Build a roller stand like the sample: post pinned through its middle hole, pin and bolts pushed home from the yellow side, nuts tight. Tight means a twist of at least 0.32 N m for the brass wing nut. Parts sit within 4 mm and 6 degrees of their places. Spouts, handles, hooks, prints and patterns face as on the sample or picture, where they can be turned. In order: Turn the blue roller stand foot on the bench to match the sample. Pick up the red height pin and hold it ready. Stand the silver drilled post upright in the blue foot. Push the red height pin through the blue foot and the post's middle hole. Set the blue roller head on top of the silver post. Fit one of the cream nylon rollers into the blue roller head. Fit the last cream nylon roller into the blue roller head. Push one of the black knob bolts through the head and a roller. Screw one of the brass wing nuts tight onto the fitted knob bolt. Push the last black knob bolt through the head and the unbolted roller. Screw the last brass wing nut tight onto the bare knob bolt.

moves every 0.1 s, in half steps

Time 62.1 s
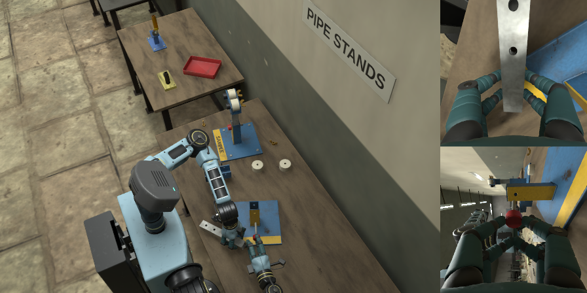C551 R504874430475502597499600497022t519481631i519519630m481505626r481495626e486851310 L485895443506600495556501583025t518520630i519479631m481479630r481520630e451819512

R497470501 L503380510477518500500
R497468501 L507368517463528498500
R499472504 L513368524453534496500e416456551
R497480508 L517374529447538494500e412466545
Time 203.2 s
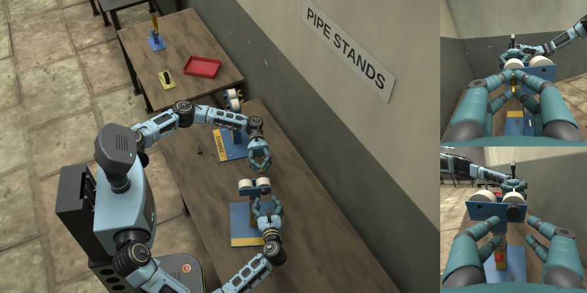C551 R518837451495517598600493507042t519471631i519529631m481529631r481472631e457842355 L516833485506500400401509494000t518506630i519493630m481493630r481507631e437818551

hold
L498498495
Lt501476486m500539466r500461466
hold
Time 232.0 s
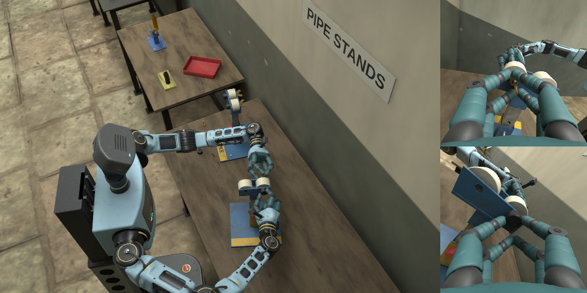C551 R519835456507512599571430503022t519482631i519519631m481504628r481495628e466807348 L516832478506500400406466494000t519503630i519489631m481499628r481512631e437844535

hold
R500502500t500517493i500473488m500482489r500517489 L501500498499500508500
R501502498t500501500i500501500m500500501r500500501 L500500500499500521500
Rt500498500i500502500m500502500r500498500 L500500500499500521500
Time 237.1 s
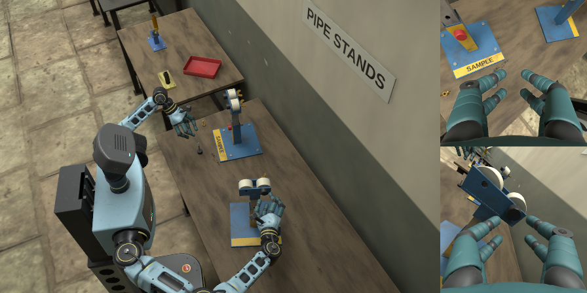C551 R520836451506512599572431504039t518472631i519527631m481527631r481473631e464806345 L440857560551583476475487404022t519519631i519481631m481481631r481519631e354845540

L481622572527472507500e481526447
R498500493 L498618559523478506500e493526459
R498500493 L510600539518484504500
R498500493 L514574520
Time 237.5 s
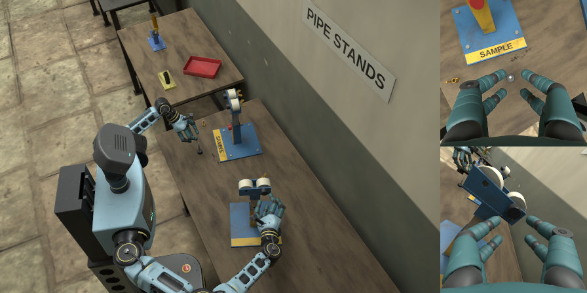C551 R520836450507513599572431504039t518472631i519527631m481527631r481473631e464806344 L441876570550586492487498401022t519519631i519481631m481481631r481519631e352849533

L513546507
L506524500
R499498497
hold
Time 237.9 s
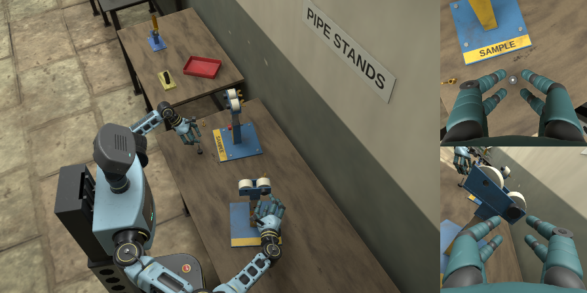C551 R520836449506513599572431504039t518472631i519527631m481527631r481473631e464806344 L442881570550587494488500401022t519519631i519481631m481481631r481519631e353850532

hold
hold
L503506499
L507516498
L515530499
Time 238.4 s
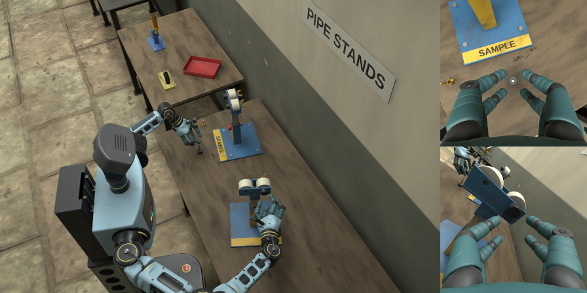C551 R520836449506513599572431504039t518472631i519527631m481527631r481473631e464806344 L443882570550587494489500401022t519519631i519481631m481481631r481519631e353851532

L522538499
L522540497
L520536497
L514526496
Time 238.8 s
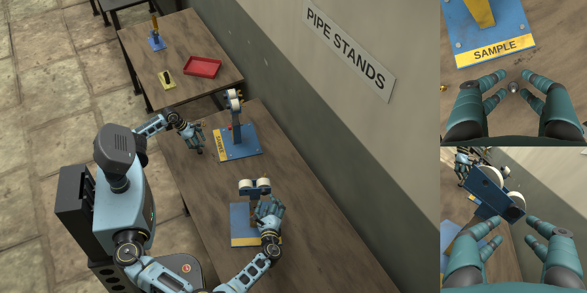C551 R520836449506513599572431504039t518472631i519527631m481527631r481473631e464806344 L447889570550587494488500401022t519519631i519481631m481481631r481519631e355852533

L507516498
hold
L501502498
hold
hold
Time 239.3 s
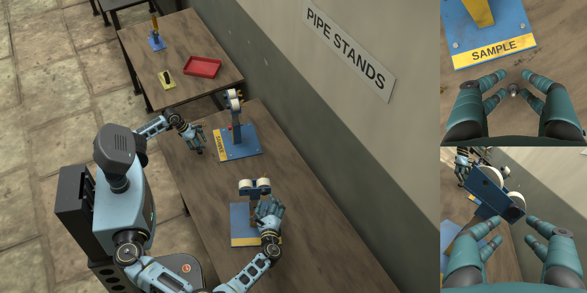C551 R520836449506513599572431504039t518472631i519527631m481527631r481473631e464806344 L448891570550587494488500401022t519519631i519481631m481481631r481519631e356852533

hold
Lt500496500i500505500m500504500r500496500
hold
Lt500496500i500505500m500504500r500496500
Lt500496500i500505500m500504500r500496500
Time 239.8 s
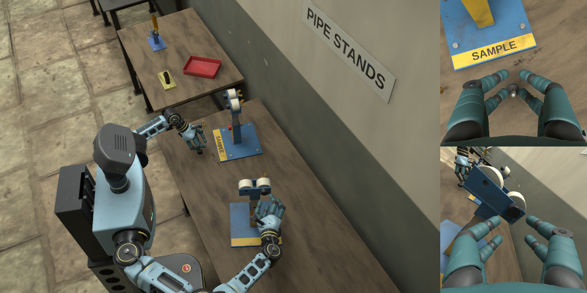C551 R520836449506513599572431504039t518472631i519527631m481527631r481473631e464806344 L448891570550587494488500401014t519515631i519485631m481484631r481516631e356852533

Lt500496500i500505500m500504500r500496500
Lt500496500i500505500m500504500r500496500
Lt500496500i500505500m500504500r500496500
Lt500496500i500505500m500504500r500496500
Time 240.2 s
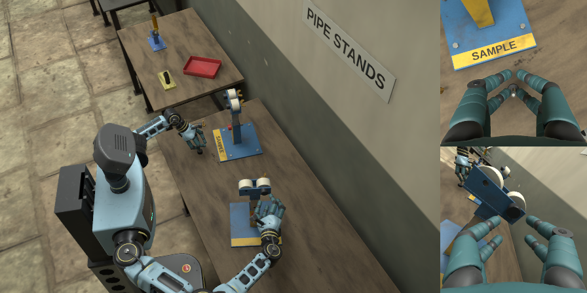C551 R520836449506513599572431504039t518472631i519527631m481527631r481473631e464806344 L448891570550587494488500401004t519511631i519491631m481488631r481512631e356852533

Lt500496500i500505500m500502500r500495500
Lt500496500i500504500m500499500r500501500
Lt500496501r500501500
Lt500498499i500505498m500507498r500493498
Li500505497m500507498
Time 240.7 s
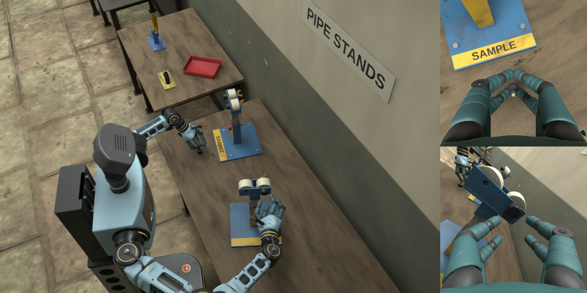C551 R520836449506513599572431504039t518472631i519527631m481527631r481473631e464806344 L448891570550587494488500401000t519507631i519494632m481489631r481510631e356852533

Lt500497498i500507497m500508498r500492498
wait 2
R491502497499498485500t500499500i500502500m500502500r500498500 L498492499
R480506495499494466500 L498484499
R467512493498490438500 L498462499
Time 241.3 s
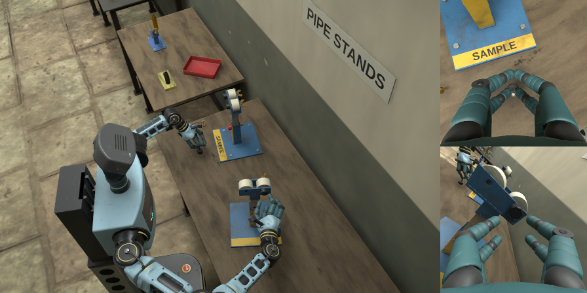C551 R519836449506512599567426505041t518472631i519528631m481528631r481472631e463807343 L448890570550587494488500401000t519507631i519495631m481489632r481510632e356852533

R457518489498488415500 L499438496498500499500
R451520487499486400500 L504418489491502501500t500497499e515492529
R449522488499486394500e471536473 L510408478482504502500
R451522489498486391500e471536475 L518410462473506505500i500505498
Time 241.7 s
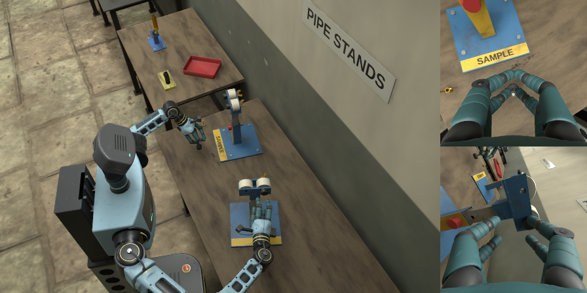C551 R513839448505511599526404509042t518471631i519529631m481529631r481471631e459813339 L448880569549586491488497401000t519507631i519495631m481489632r481510632e358851537

R452522492499486389500e472532477 L528418444466506507500
R453520490499486389500 L535432430459506507500
R454520492500486390500 L540444416455506508500t500498499
R454520492500488390500 L542456411452506509500
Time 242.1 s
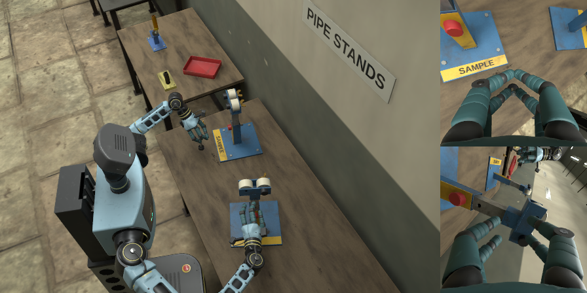C551 R504843446504509600454412509042t518471631i519529631m481529631r481471631e454819335 L454865557545584470485473405000t519507631i519495631m481489632r481510632e365849545

R456520493500488390500 L544466405452504511500
R456518493501490388500 L546474404449502512500
R455518495501490388500 L546478404447502513500
R457520496503490389500 L546482404447500513500
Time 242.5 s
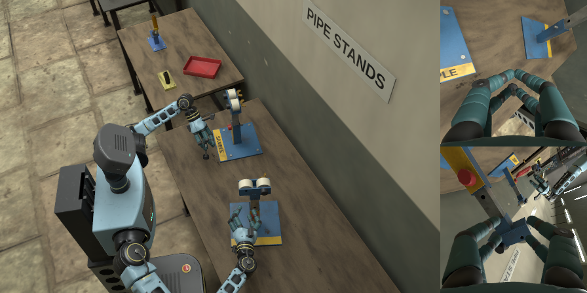C551 R496847445502507600409459505042t518471631i519529631m481529631r481471631e448825332 L462860540539575446487447417000t519508631i519495631m481489632r481510632e373849549

R457520496502490391500 L546486404447500513500i500504498
R456520497502492391500 L547490402447498511500
R454520499503492389500 L547492402445498511500
R453520501503494389500 L547494402445498511500r500492497e545538469
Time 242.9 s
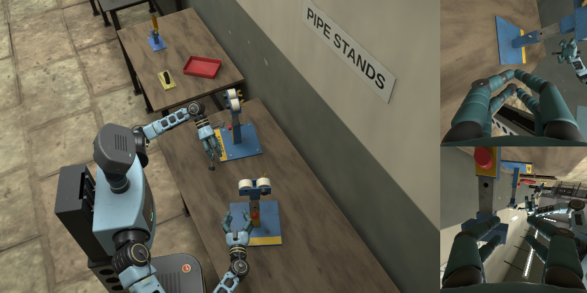C551 R489850445501505600403523500042t518471631i519529631m481529631r481471631e443830331 L470858524534558426492423437000t519507631i519495631m481489632r481510632e381852549

R453520501505494389500 L548496400445498511500
R454522505505494389500e471528498 L548498398448498509500
R454522509505494389500 L548500398449498507500
R455522518505494389500 L546502398451498506500
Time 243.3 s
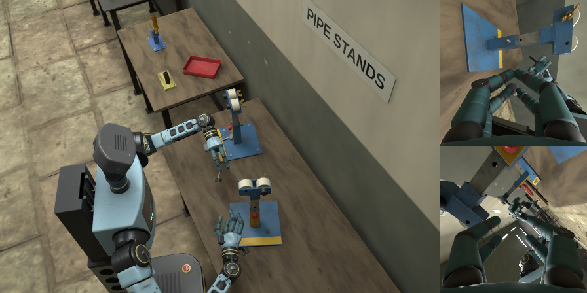C551 R481854446499502600437577498042t518471631i519529631m481529631r481471631e437836331 L478857506531534411497407463000t519507631i519495631m481489632r481510632e388859542

R461520527504496391500 L546504398454500505500t500498499
R473516541503498406500 L546504398456500504500
R485512554503498425500 L545504401459500503500
R496506554502498452500 L539504418466500501500
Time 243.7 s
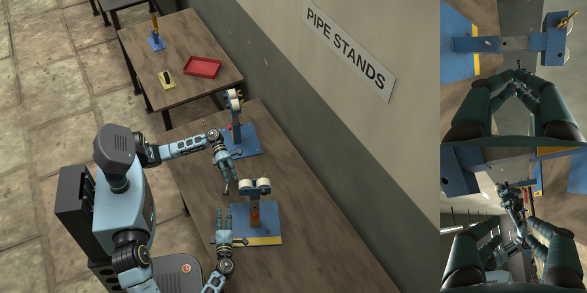C551 R476857452498501600489599499042t518471631i519529631m481529631r481471631e435843335 L486857489530511405500401489000t519508631i519495631m481489632r481510632e395865532

R504502544 L528504438475500500500
R503500527501500492500 L515504463
R500500513
L500500494
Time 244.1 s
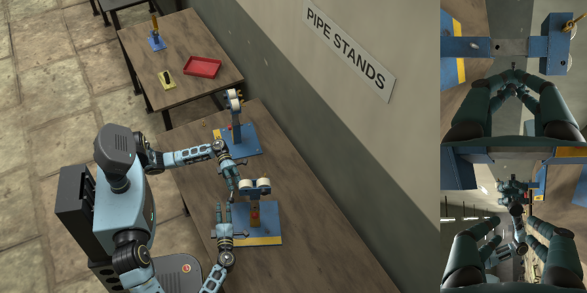C551 R477858458498500600500600500042t518471631i519529631m481529631r481471631e437847339 L490858481530500404500400500000t519508631i519495631m481489632r481510632e398867526

hold
hold
Lt500499499i500503498
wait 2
R499502504504500499500
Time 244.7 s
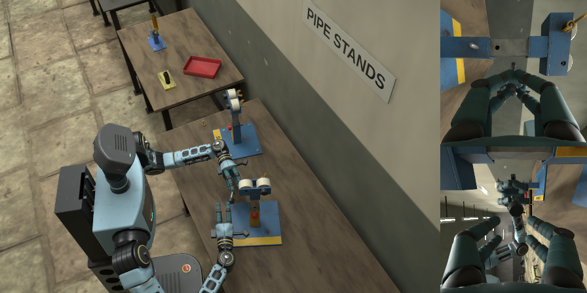C551 R477858458498500600500600500042t518471631i519529631m481529631r481471631e438847339 L490858481530500405500400500000t519508631i519495631m481489632r481510632e398867526

R501506509509500499500
R504508518515500499500 Lt500498499
R504510525517500500500
R505506527513500500500
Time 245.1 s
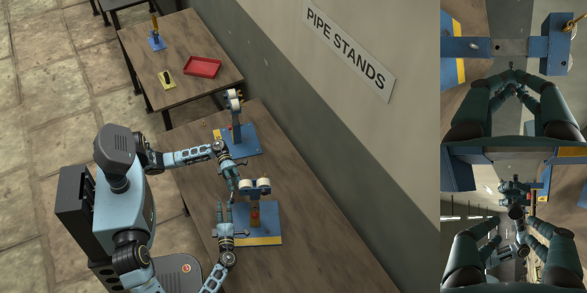C551 R478859461498493600500600507042t518471631i519529631m481529631r481471631e436852343 L490858481530501405500400499000t519508630i519495630m481489632r481510632e398867526

R504502525508500501500
R502498520
R502498513
hold
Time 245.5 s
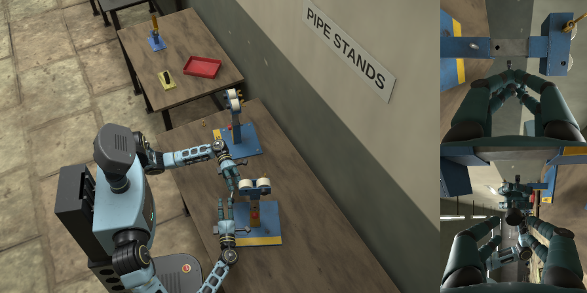C551 R479859464497489599499599511042t518471631i519529631m481529631r481471631e437854348 L490858481530500405500400500000t519508630i519495630m481489632r481510632e398867526

hold
R497500501
Li500504498
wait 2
Rt500512500i500487500m500488500r500512500
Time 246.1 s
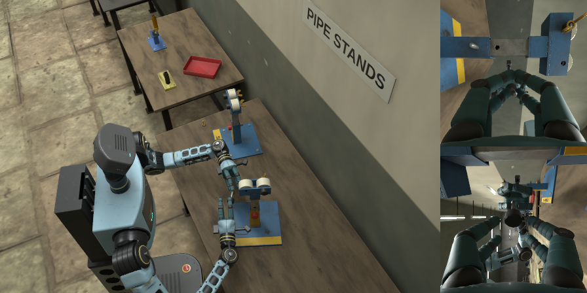C551 R479859465498489599499599511041t518472631i519529631m481529631r481471631e437855348 L490858481530500405500400500000t519508630i519495630m481489632r481510632e398867526

hold
Rt500513500i500487500m500488500r500512500
Rt500501500i500497499m500497500r500504500
Rt500512494i500480491m500485493r500515493
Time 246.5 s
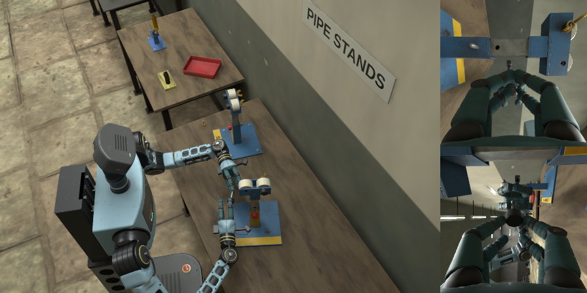C551 R479859465498489599499599511025t518480632i519521632m481517631r481483631e437855348 L490858481530500405500400500000t519508630i519495630m481489632r481510632e398867526

R498498499t500523488i500463479m500470483r500529483 Li500503499
Rt500530483i500456470m500463474r500536474
Rm500474481r500526481
Rt500530484i500455469m500474481r500527481
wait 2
Lt500499500i500502499m500506498r500494497
Lt500504500i500495500m500501499r500499498
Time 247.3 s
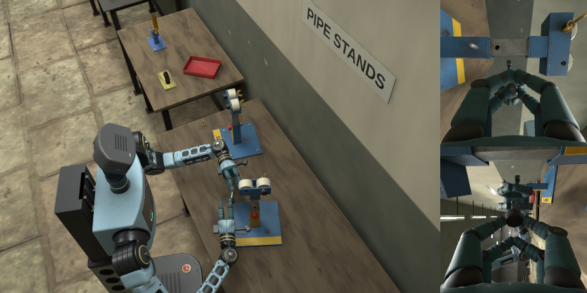C551 R479859465497490599499599510021t518482630i519520631m481505626r481495626e437855348 L490858481530500405500400500000t519508630i519495631m481490632r481510632e398868526

Lt500510501i500488501m500495500r500505499
Lt500511500i500487500m500493499r500507499
Lt500507500i500490500m500493499r500507499
Li500495500m500496500r500504500
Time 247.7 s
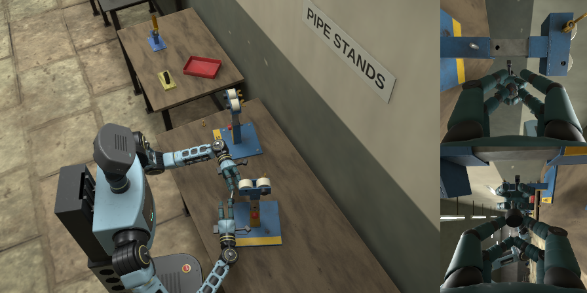C551 R479859465498489599499599511021t518482630i519520631m481505626r481495626e437855348 L490858481530500405500400500020t519518631i519483631m481484631r481516631e398868526

Li500499500
hold
Lt500499500
hold
Li500501500
hold
R499498497498500499500
R502492488492498499500 L499498508
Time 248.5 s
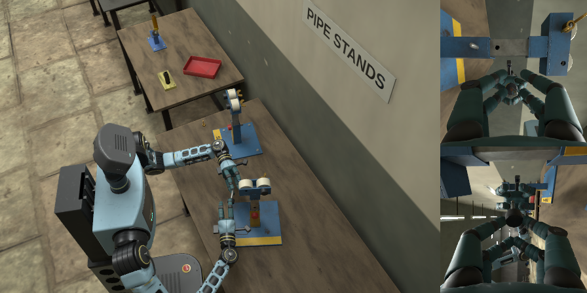C551 R479859465498490599500600510021t518482630i519520631m481505626r481495626e437854348 L490858481530500405500400500020t519518631i519482631m481482631r481518631e398868526

R508484477482496498500 L502496520
R515470457468494495500 L506494536e514496507
R524456436457490496500 L511490548500502500500
R533442418453488496500 L516478552500506500500
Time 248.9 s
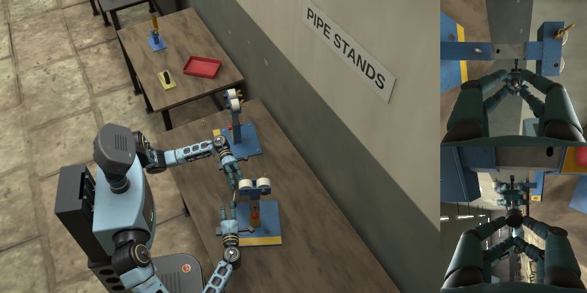C551 R482854457493509599502600491021t518482630i519520631m481505626r481495626e443843340 L492857488529500404500400500019t519518631i519482631m481482631r481518631e400867527

R539434406455486497500 L521458550500512500500
R545428401468484500500 L525434530500520500500
R548426400486482504500 L529414508500526500500
R550424407511480506500e500472487 L529406478500530500500
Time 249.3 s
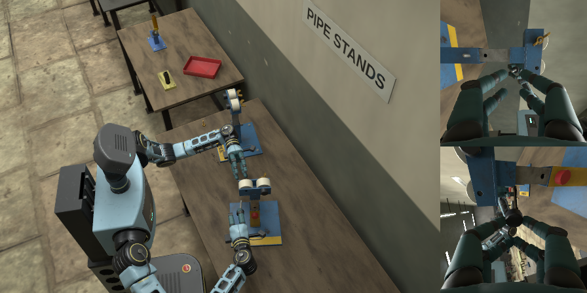C551 R490843440485526595503597474021t518482630i519520631m481505626r481495626e446827332 L496846492517500402500400500019t519518631i519482631m481482631r481518631e411862532

R546426423527480507500 L526410456500530500500
R537436462536484506500 L517430438500524500500
R527454501532488505500 L511454434500516500500
R513472528522492504500 L503476444498508499500
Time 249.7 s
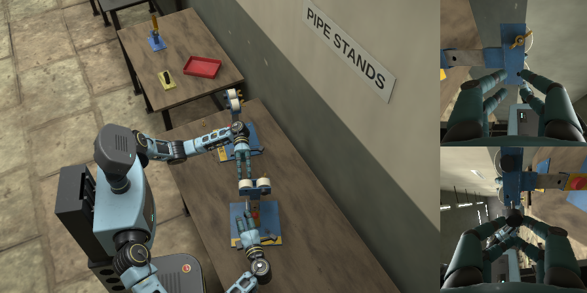C551 R496833434475508597501600492021t518482630i519520631m481505626r481495626e448827333 L499835482504500400500400500019t519518631i519482631m481482631r481518631e424857531

R503486535512496502500 L499488460
R497494527 L497496478
L498498489
hold
